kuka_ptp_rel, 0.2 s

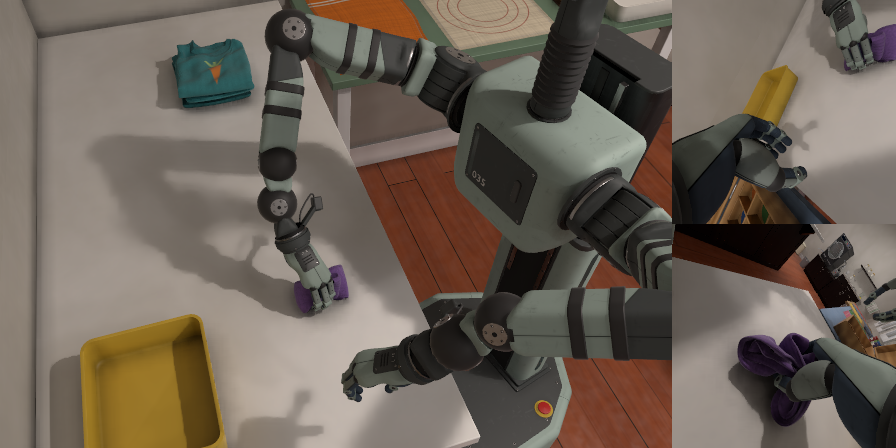R joints 115 37 39 109 15 -23 -109, 422 -108 12, 0 0 -100, -9 100 0, 6, tips 14 43 100, 17 61 105, 3 63 104, -10 61 102. L joints 141 44 36 122 28 -2 -56, 474 154 137, 1 0 -100, -77 64 -1, 31, tips 12 -18 104, 18 -61 105, 3 -61 106, -11 -61 102. Torso joints 669. Base. Camera 739 476 1001, -34 -55 -76, -85 53 0

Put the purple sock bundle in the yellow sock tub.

R: PTP_REL {A1 1.63, A2 0.63, A3 0.94, A4 0.83, A5 1.36, A6 -0.81, A7 0.83}
R: GRIP(0.0)
R: SET_thumb({thumb_x 0.0, thumb_y 1.1, thumb_z 0.3})
L: PTP_REL {A1 -0.07, A2 0.05, A3 -0.04, A4 0.07, A5 -0.05, A6 0.14, A7 -0.06}
